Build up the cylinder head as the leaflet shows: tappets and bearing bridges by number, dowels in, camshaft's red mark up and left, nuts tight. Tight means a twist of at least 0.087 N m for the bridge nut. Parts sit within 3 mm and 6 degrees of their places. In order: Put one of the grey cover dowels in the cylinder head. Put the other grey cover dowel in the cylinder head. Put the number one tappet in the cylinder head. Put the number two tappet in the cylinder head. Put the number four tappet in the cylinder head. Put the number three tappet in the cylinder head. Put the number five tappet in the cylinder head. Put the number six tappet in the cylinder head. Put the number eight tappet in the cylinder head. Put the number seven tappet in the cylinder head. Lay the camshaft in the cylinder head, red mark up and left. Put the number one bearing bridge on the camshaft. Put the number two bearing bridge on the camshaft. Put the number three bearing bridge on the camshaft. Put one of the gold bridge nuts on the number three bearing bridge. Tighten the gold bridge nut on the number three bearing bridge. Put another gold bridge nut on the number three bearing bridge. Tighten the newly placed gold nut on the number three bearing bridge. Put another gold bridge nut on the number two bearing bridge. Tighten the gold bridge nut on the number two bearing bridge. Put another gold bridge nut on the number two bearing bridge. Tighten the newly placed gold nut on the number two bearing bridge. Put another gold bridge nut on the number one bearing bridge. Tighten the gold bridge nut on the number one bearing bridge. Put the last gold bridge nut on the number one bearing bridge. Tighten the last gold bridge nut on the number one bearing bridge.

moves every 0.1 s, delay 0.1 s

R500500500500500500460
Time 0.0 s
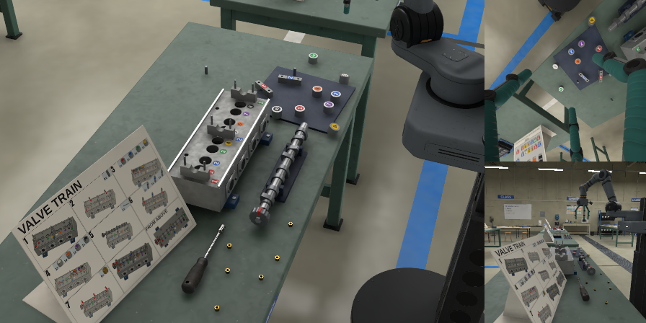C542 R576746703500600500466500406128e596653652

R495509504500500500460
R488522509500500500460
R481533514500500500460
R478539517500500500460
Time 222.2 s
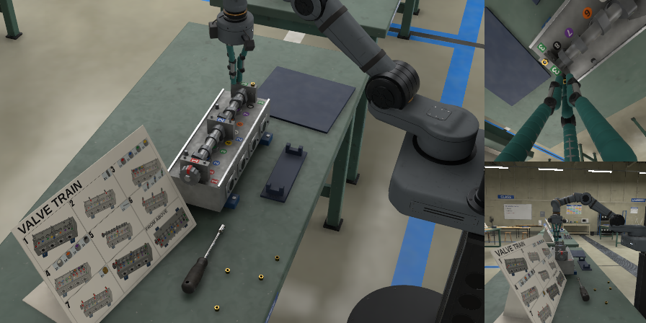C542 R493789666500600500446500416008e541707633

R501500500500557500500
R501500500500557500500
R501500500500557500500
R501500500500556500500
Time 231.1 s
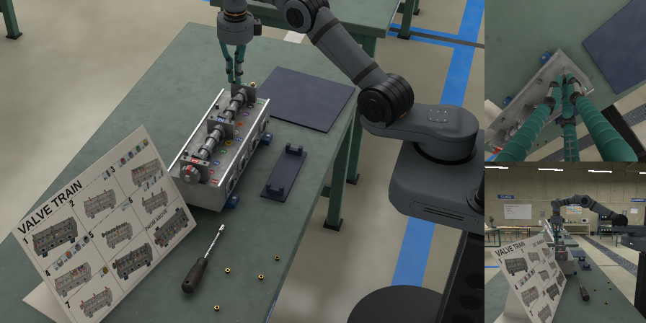C542 R494789666500600499538500593015e538712628

R500500500
R500497499500499500500
R501484495500497500500
R502473488500493500500
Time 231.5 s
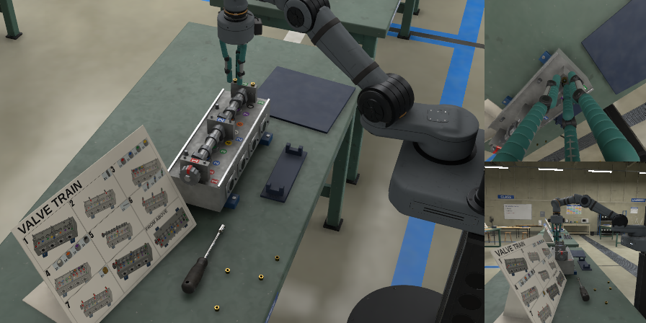C542 R494786665500600499536500593020e538711627

R505480472500483500500
R508493457500475499500
R509499451500472499500
R509500451500471499500
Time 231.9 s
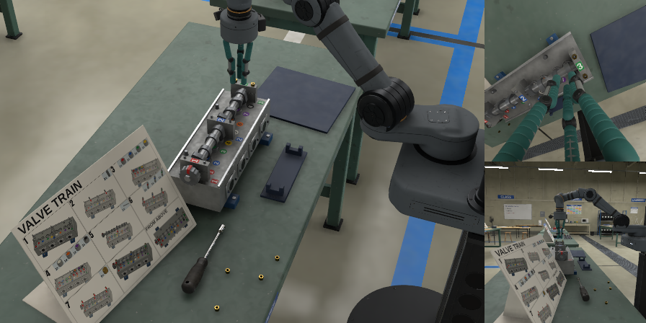C542 R496781652500600500509500600020e541702618

R510501453500471499500
R510503452500471499500
R510507451499471499500
R509510452499471499500e509490466
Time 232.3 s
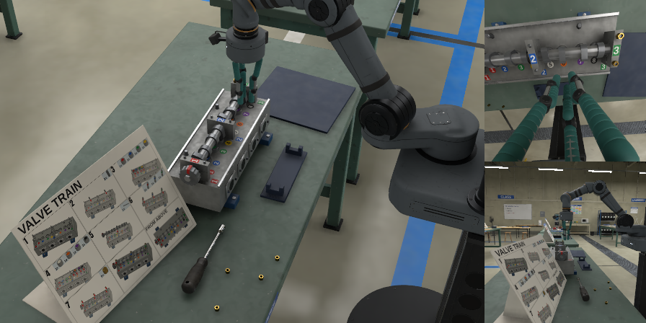C542 R502782628500600500459500591020e548690597

R509512453499472500500
R510514452500472500500
R510517452500472499500
R509518452499471499500
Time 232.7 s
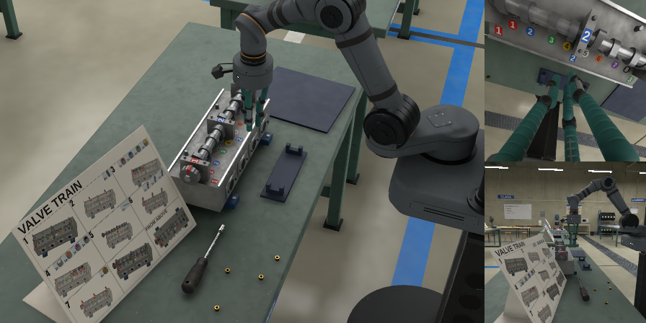C542 R507789607500600500424500565020e552687583

R509519452499471499500
R510519452500472500500
R510519452500472500500
R509518453500472500500
